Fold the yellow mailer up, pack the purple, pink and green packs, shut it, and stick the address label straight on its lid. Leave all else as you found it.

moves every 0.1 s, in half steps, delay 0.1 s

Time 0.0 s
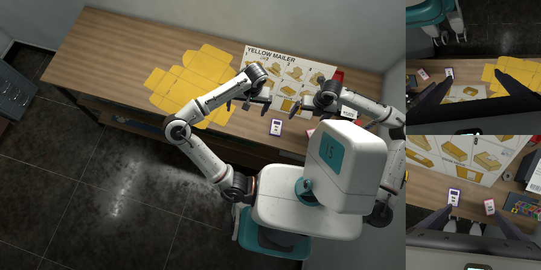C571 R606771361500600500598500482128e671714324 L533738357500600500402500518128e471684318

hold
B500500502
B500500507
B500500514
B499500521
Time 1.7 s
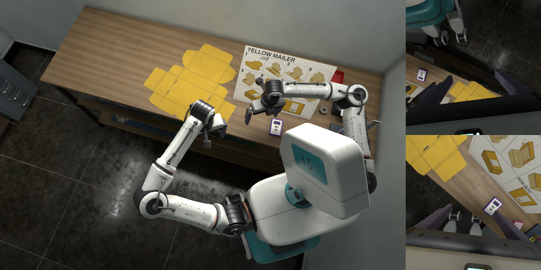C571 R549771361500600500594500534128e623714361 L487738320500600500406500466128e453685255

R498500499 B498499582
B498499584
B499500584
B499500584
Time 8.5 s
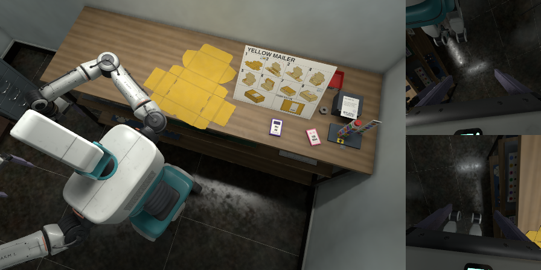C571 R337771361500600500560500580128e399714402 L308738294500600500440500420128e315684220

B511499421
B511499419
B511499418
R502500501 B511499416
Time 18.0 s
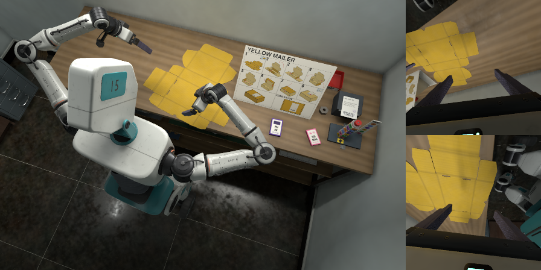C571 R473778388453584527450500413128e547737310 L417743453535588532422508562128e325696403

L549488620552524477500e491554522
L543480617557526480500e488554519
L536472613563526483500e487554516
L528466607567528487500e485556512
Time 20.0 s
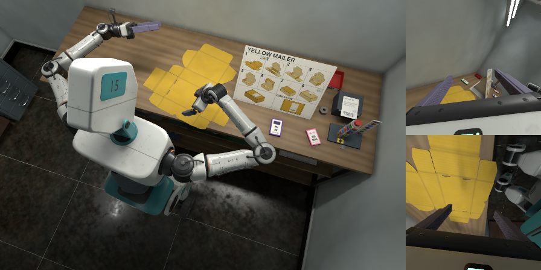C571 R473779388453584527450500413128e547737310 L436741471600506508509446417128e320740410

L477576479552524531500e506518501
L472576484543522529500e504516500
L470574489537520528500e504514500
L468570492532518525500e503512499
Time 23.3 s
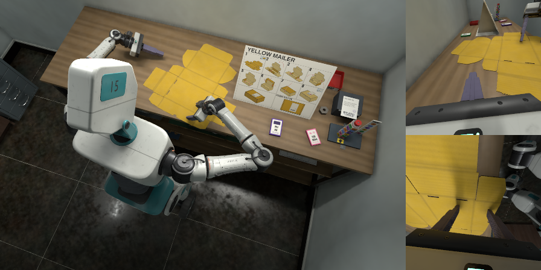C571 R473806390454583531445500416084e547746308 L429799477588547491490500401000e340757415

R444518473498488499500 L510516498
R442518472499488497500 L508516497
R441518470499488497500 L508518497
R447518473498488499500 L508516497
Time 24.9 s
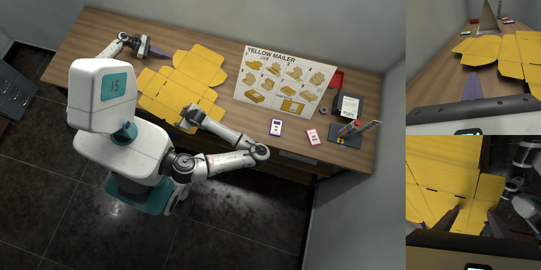C571 R456806382462582544452523416084e545752312 L438804477588547491490500401000e348759416

R498506499506500496500 L519500489
L538500479
L557496468
L564488463
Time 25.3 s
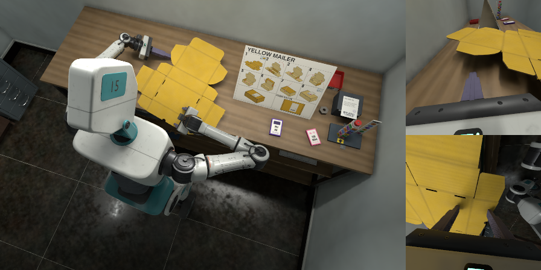C571 R456806382465580549452529417084e545752311 L444804474588547491490500401000e348760416

R499508502497500501500 L564480463500502500500
R501514503485500508500 L553476471500508500500
R501520503472500515500 L540476480500514500500
R503524504467500517500 L523476485500512500500
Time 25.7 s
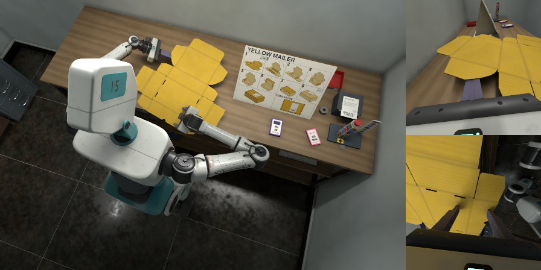C571 R456806382461581543451521415084e545751312 L456800467587547488486500401000e352759417

R502528501468498519500 L514470485500510500500
R498528499485498524500 L502454479500514500500
R499526497503498529500 L496440469500520500500
R498524495511496531500 L490436459500522500500
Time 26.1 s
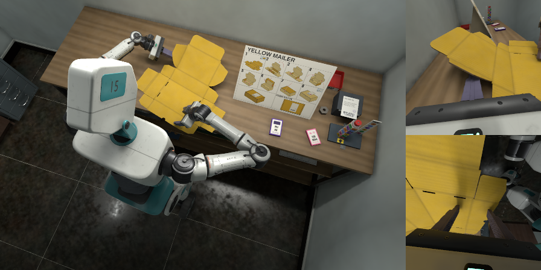C571 R456806383447578534449502414084e546750306 L457792463586547479476500403000e353755418

R498524495513496531500 L486440452498524499500
R499526493511496531500 L483448446499524502500
R501526494509496530500 L481454441502524505500
R505524494509498530500 L476464438504522506500e474472502
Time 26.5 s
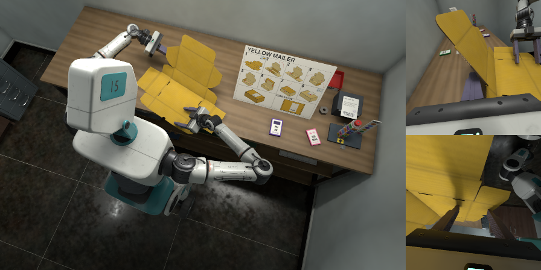C571 R456805383430557543450503414084e546752293 L454780452580548465460500408000e350750419

R505524494509498527500 L472472436503518508500
R507524495503500515500 L469482434503512508500
L464494434503504508500
L462508438503502508500
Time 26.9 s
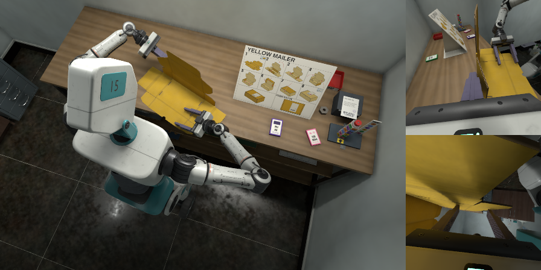C571 R456805382421539547450502414084e544757288 L448774438573554459450501413000e339746418

L465520441502502505500
L472540450
L477558461499500502500
L485568477
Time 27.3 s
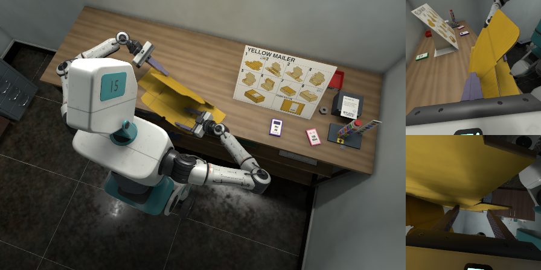C571 R456805382421539547450501414084e544757288 L441780426572557460450501413000e328748413

L493570487
L499566497
L502562505
L504548509
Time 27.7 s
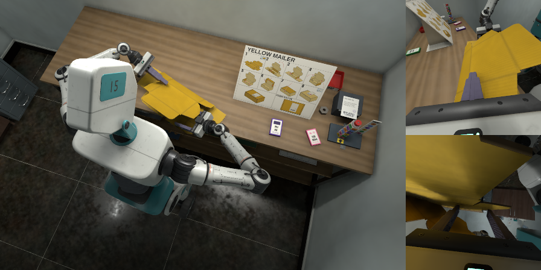C571 R456805382421540546450500414084e544757288 L439792423572556459450500413000e327753411

hold
L499524502
hold
R505524498496498494500
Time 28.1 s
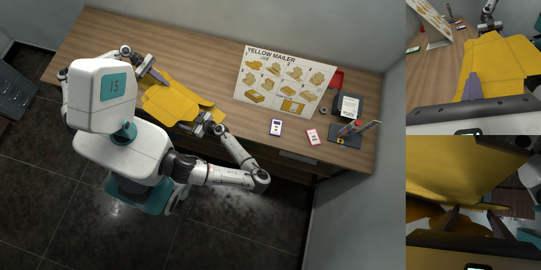C571 R456805382421539547449500414084e544757288 L440795424573556460451501413000e328754411

hold
hold
hold
hold
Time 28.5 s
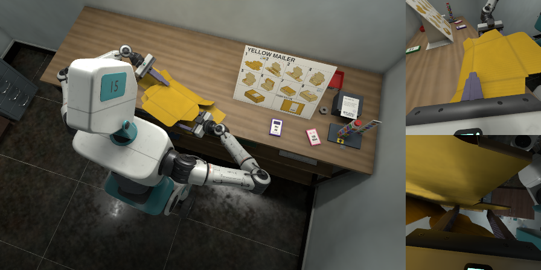C571 R456805382420539546450500413084e544757288 L440795424572556460451501413000e328754411

hold
hold
hold
hold
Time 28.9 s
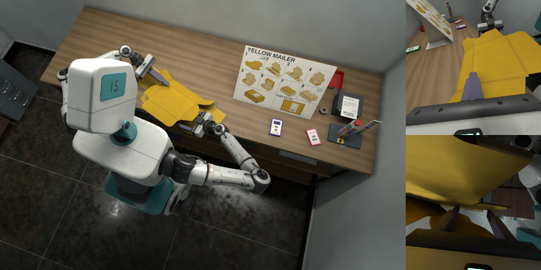C571 R456805382420539546450500414084e544757288 L440795424572556460451501413000e328754411

hold
L518516505
L534518508
L527516505
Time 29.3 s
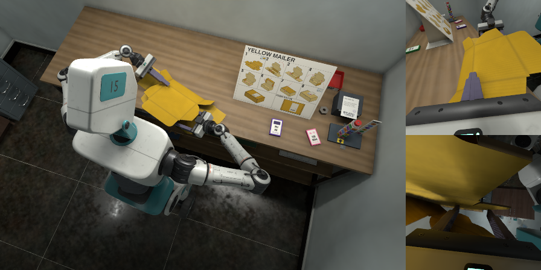C571 R456805382420539546450500414084e544757288 L443796425572556460451501413000e331755413

L510510507
L504490522e511486510
L502468539
L512460551
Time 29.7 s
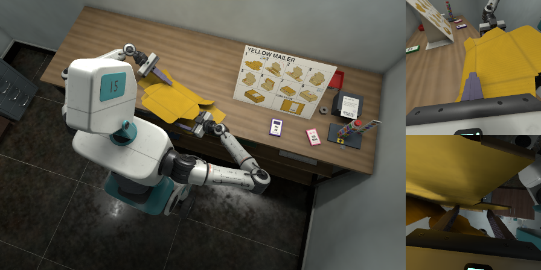C571 R456805382420539546450500413084e544757288 L444794428571557459450500413000e334752414

L528464550
L539478551
L541490552
L541502555
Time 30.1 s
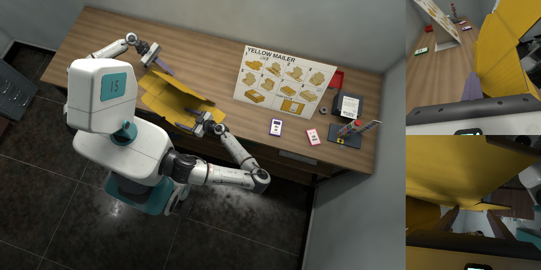C571 R456805382420539546450501413084e544757288 L450787438571557459450500413000e346750419

L535514559
L497524566504494506500
L454528571506486510500
L431532573507484513500
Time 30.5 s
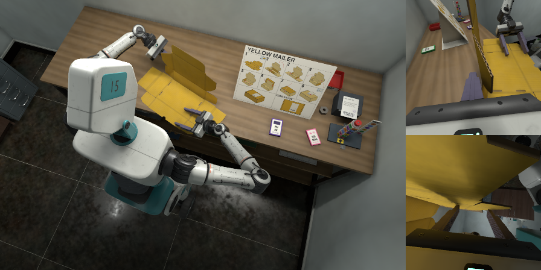C571 R456805382420539546450501413084e544757288 L452790451570560462452500412000e355749420

L428540566507484513500
L429552551505486512500
L431560534504488509500
L457540518
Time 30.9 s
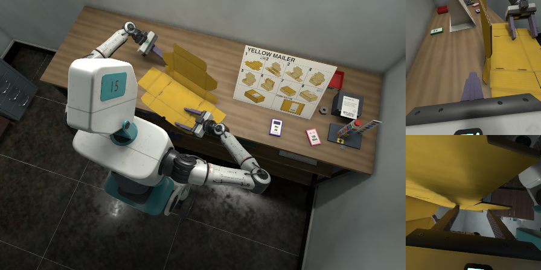C571 R456805382420539546450501413084e544757288 L436800464569567472462500407000e349750419

L486514506501498503500
R506524496
hold
hold
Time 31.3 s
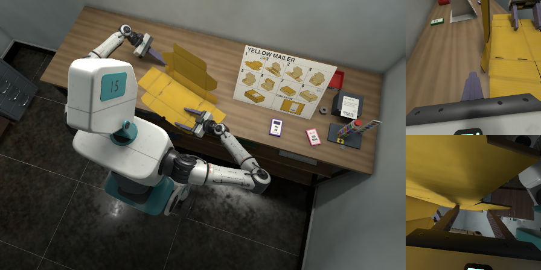C571 R456805382420539546450501413084e544757288 L433803465568568474464500407000e347750419

hold
L502502501
L502504501
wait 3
L534498468494500486500
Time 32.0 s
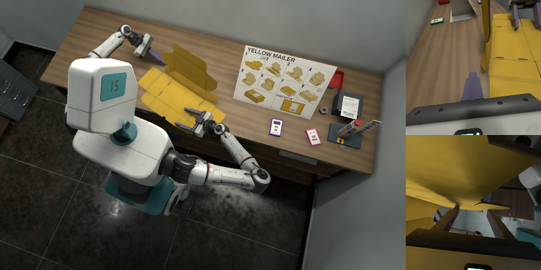C571 R456805382420539546450501413084e544757288 L433803465568568474464500407000e348750419

L556492434489500474500
L517484428490504479500e441518479
L466474435497508492500
L460478441499512497500
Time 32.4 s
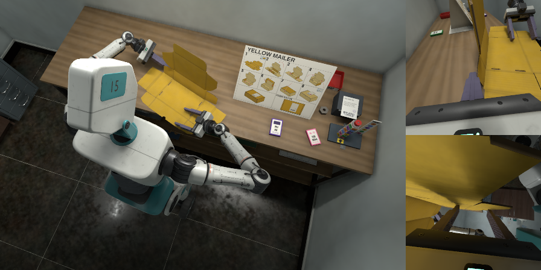C571 R456805382420539546450501413084e544757288 L437800453576558470463500407000e336754415

L481484445498514499500
L504486448498514499500
L515490449500512500500
L526502453499504502500
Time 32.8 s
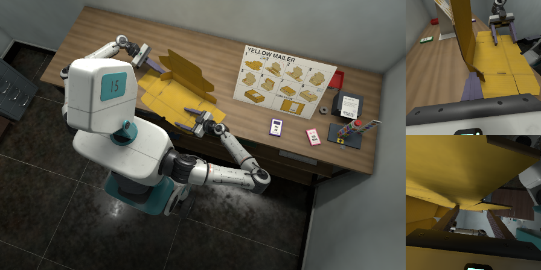C571 R456805382420539546450501413084e544757288 L434796441573557463455501411000e331753413

L535512457497494501500
L542520467498490499500
L547522479498488499500
L551524493500488500500
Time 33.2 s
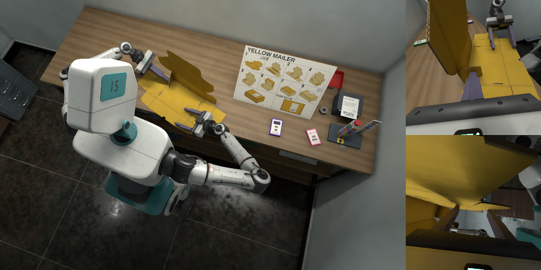C571 R456805382420539546450501413084e544757288 L442799432575557466458500409000e331755412

L550520503500490500500
L531512505500494500500
L508504497503498499500
L489490465511504497500
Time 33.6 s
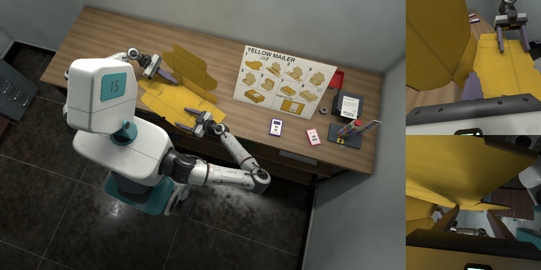C571 R456805382420539546450501413084e544757288 L450802432576557470464500407000e334756413

R504522497494502495460 L478480428516510495540
R504504500487506486460 L480478417519512494540
R505482507481512479460e518444525 L487484421519512494540
R510464521480516478460 L494488420517512493540
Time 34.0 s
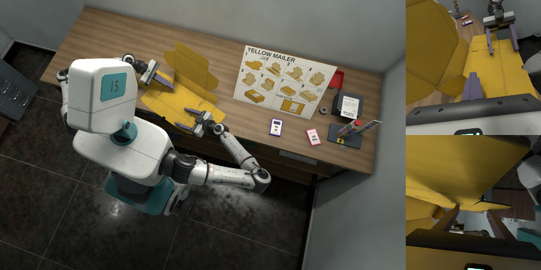C571 R457805382424546546448499415063e546752291 L446798418577558473458513410010e323754409

R524464537481518477478 L497488409519512494540
R540480550479520476500 L501492402522514493530e481486493
R548492556479522476500 L499498401522514493500
R549502557477522475500 L493514404522514493500
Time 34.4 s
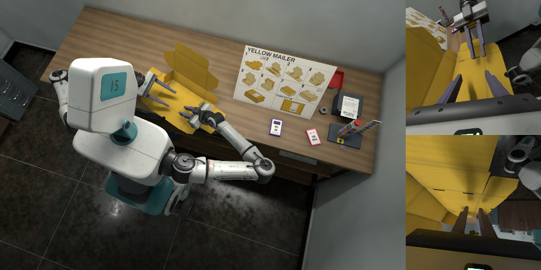C571 R463799391440565547436497423030e548745301 L446796398577558475451529418070e319751407

R549508554477522475500 L481536414522514493500
R545516552479522476500 L478540434516512495500
R540532545479522476500 L487522469508506497500
R528544533483516480500 L496506494
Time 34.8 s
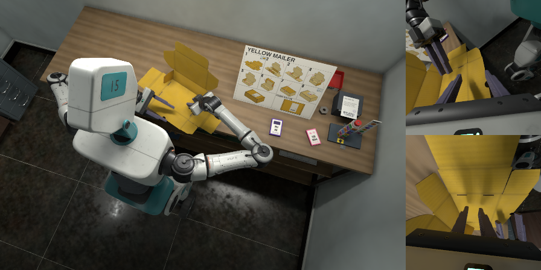C571 R473801403461582543424498435030e545744317 L442802381578558476446542427070e316754404

R512548515492508489500e492504529
R504540502
hold
hold
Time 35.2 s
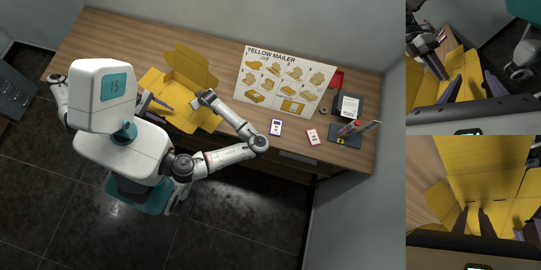C571 R475806406469586541421501439030e544744321 L442802381578558476446542427070e316754404

R500530496
hold
L503512504
L504534506
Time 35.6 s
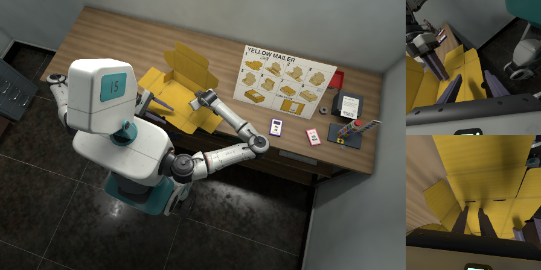C571 R475806406469586541421501439030e544744321 L442803381578558476446542427070e316754404

L506542510
L511526514
L513500518
L510476516
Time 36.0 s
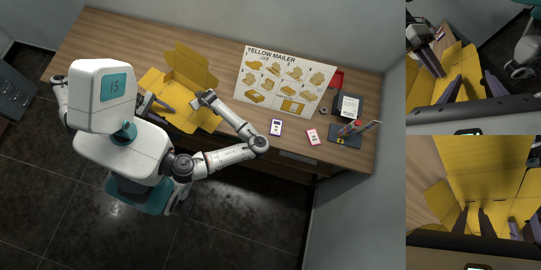C571 R475806406469586541421501439030e544744320 L444808384578558476446542427070e318757404

L507462513e503478511
L511452517
L519446528
L531444541
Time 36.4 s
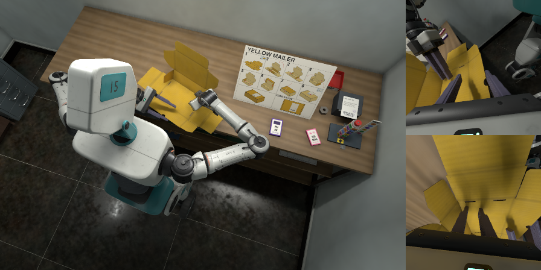C571 R475806406469586542420501439030e544744320 L446799386577559475445541427072e319752407

L539452551
L541468552
L535484550
L533498549
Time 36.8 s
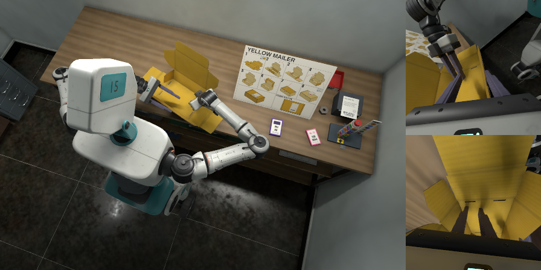C571 R475806406469586542420501440030e544744321 L453791395577559475445541427071e326751411

L532510548
L530524542
L525530535
L516530526
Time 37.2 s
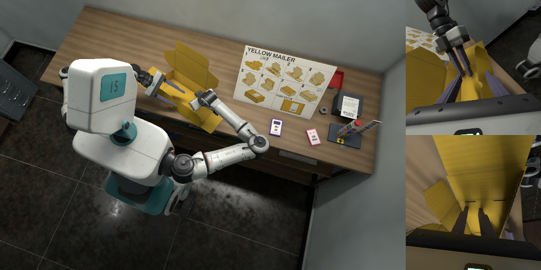C571 R475806406469586542420501440030e544744320 L459794402577558475445541427070e332753413

L511524519
hold
hold
hold
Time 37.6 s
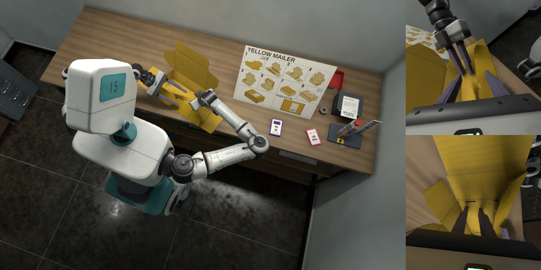C571 R475806406469585542420501440030e544744320 L459795403577558474445541427071e333755413

hold
hold
hold
L503512511
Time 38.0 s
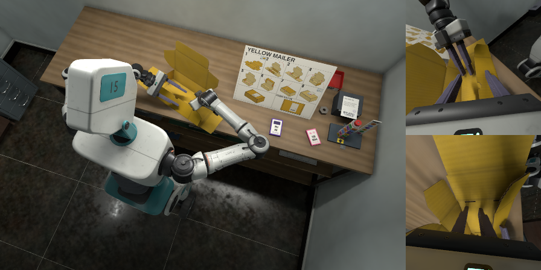C571 R475806406469585542420501440030e544744320 L459795403577558474445541427071e333755413

hold
hold
hold
hold
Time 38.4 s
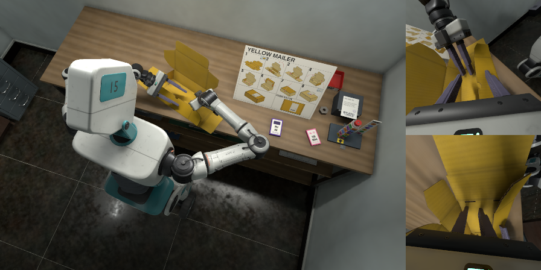C571 R475806406469585542420501440030e544744320 L460795403577558474445541427071e333755413

L506520514
L508526520503500499500
L508526520
L502520517
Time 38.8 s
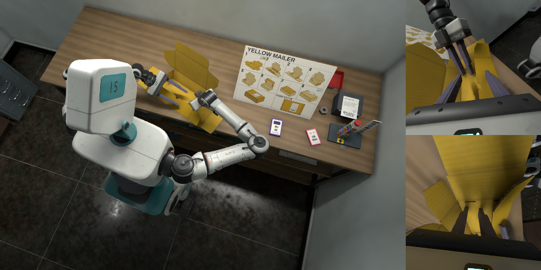C571 R475806406469585542420501440030e544744321 L460796404578557473445540427071e334756413

L494500504
L483480489e476474499
L475474474
L467476467503498499460
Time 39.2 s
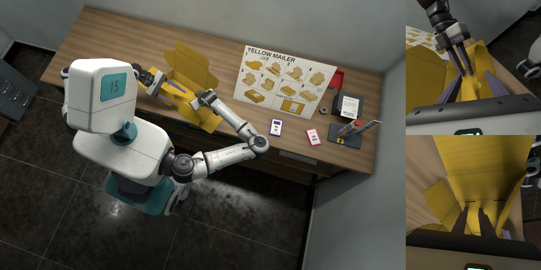C571 R475806406469585542420501440030e544744320 L457792401578558475445542427070e330752413

L448470478501500503460
L431460494497500505460
L418468507491500509500
L412484518485500512460
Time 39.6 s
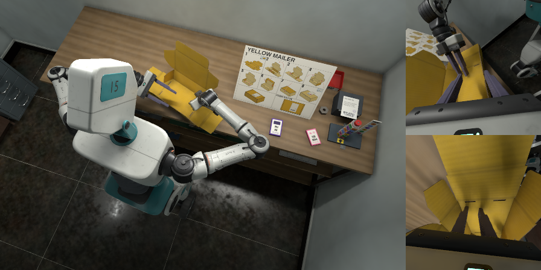C571 R475806406469585542420501440030e544744320 L443785398576560474445538426045e317746407

L410496526484502514460
L410504530484502514473
L411508533484500514500
L411508533483500516500
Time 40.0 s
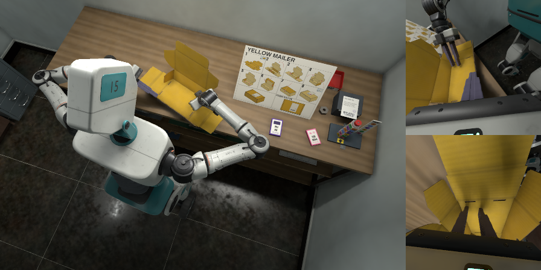C571 R475806406469586542420501440030e544744320 L423785404570564467442524422000e306742399

L412510536485500517500
L414518537486500515500
L423536537484500514500
L435552539484500514500
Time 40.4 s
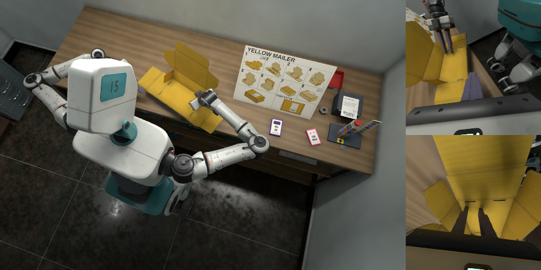C571 R475806406469586542420501440030e544744320 L404789411563567460440508420000e302740394

L453568539489500512500e513508514
L476574533493500505500
L526550502488500492500
L570518478482500482500
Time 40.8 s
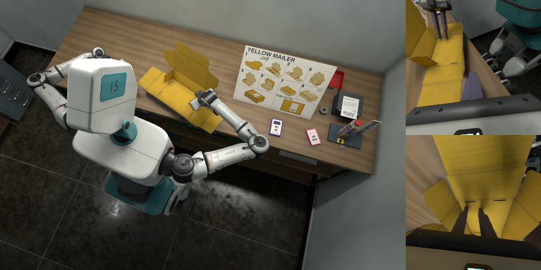C571 R475806406469586542420501440030e544744320 L400801416562564454440500420000e305743397

L571492503489500486500
L551478540
L546476546
L549480532500500500500
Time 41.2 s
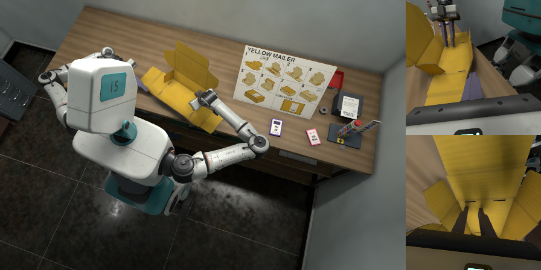C571 R475806406469586542420501440030e544744320 L413798420565558451440500420000e314748404

L554484514
L555490502
L555502490
L550512481
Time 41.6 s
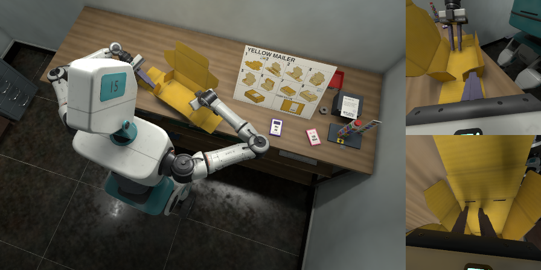C571 R475806406469586542420501440030e544744320 L424796421565558451440500420000e321750409

L544520471
L536526465e506508501
L525526456e496506495
L511522456e490506493
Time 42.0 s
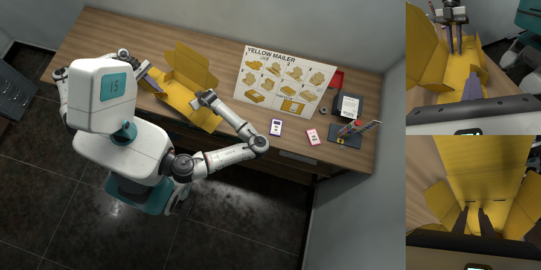C571 R475806406469586542420501440030e544744320 L432800413565557451440500420000e324752410

L503514472e489500495
hold
hold
hold
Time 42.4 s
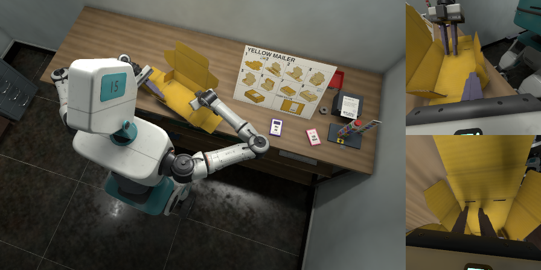C571 R475806406469586542420501440030e544744320 L432802409565557451440500420000e322752409

hold
hold
hold
L527496500509500514500
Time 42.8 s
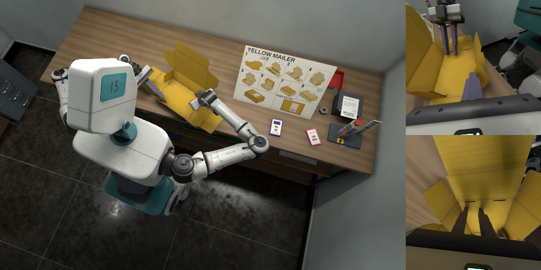C571 R475806406469586542420501440030e544744320 L432802409565557451440500420000e322752409

R500526496 L549492501518500525500
R500506496 L562492503523500530500
R505484491498498499470 L560500506523500530536
R527472473508494506500 L557506511525500531500
